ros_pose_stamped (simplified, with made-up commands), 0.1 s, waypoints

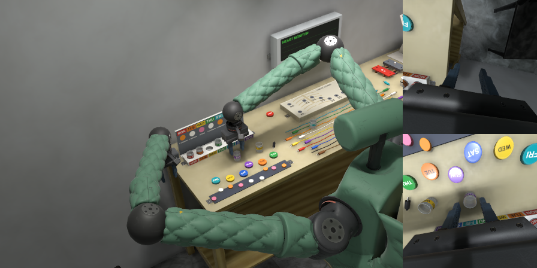R 682 -4 60, 0 0 -100, 27 96 0, 45. L 762 323 87, 0 0 -100, 26 96 0, 45. Base. Camera -366 1003 1279, 63 -49 -61, -68 -72 -12
right_pose: {position: {x: 0.6822, y: -0.0035, z: 0.0599}, orientation: {x: -0.134, y: -0.991, z: 0.001, w: 0.002}}
right_gripper: {position: 0.0453}
left_pose: {position: {x: 0.7625, y: 0.3228, z: 0.0870}, orientation: {x: 0.133, y: 0.991, z: 0.001, w: 0.000}}
left_gripper: {position: 0.0451}
base: {forward: 0.0000, left: 0.0000, turn_left: 0.000}

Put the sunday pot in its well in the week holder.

right_pose: {position: {x: 0.6822, y: -0.0034, z: 0.0499}, orientation: {x: -0.134, y: -0.991, z: -0.001, w: 0.000}}
left_pose: {position: {x: 0.7628, y: 0.3229, z: 0.0867}, orientation: {x: 0.134, y: 0.991, z: -0.001, w: 0.000}}
base: {forward: 0.0001, left: 0.0000, turn_left: 0.001}
